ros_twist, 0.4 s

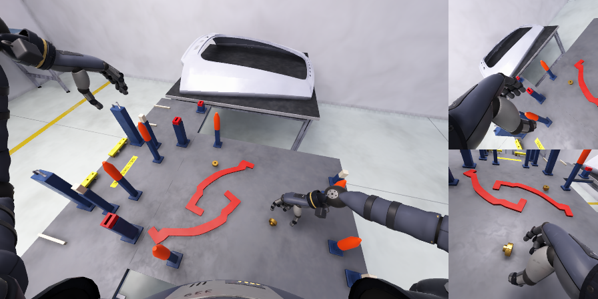R 352 -240 52, -35 26 -90, 68 73 -6, 50, tips 15 2 124, 15 92 125, 6 43 74, -10 40 66, -22 39 59. L 536 320 488, 7 -5 -100, -82 57 -9, 62, tips 15 -9 125, 21 -86 126, 4 -85 125, -12 -86 122, -28 -88 109. Base. Head 0 50. Camera 127 0 746, 64 0 -77, 0 -100 0

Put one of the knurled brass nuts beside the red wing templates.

right_twist: {linear: {x: 0.013, y: 0.036, z: -0.012}, angular: {x: 0.47, y: 0.38, z: 0.20}}
right_gripper: {position: 0.037}
right_thumb: {thumb_x: 0.000, thumb_y: 0.012, thumb_z: 0.000}
right_index: {index_x: 0.000, index_y: -0.015, index_z: 0.000}
right_middle: {middle_x: 0.001, middle_y: -0.001, middle_z: -0.001}
right_ring: {ring_x: 0.000, ring_y: 0.000, ring_z: 0.000}
right_little: {little_x: 0.000, little_y: 0.000, little_z: 0.000}
left_twist: {linear: {x: 0.000, y: 0.000, z: 0.000}, angular: {x: 0.00, y: 0.00, z: 0.00}}
left_gripper: {position: 0.062}
left_thumb: {thumb_x: 0.000, thumb_y: 0.000, thumb_z: 0.000}
left_index: {index_x: 0.000, index_y: 0.000, index_z: 0.000}
left_middle: {middle_x: 0.000, middle_y: 0.000, middle_z: 0.000}
left_ring: {ring_x: 0.000, ring_y: 0.000, ring_z: 0.000}
left_little: {little_x: 0.000, little_y: 0.000, little_z: 0.000}
cmd_vel: {linear: {x: 0.000, y: 0.000}, angular: {z: 0.000}}
head: {pan: 0.00, tilt: 0.00}
